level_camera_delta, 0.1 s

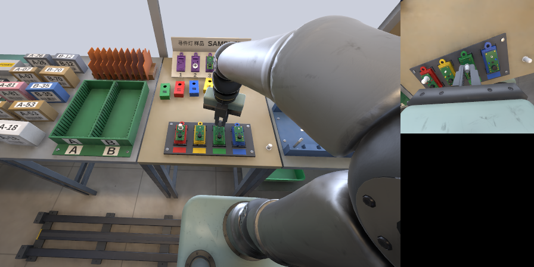R 68 445 335, 0 100 0, 96 0 -29, 13. Camera 513, 0 84 54, 100 0 0

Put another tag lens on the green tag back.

R499503498500500500497
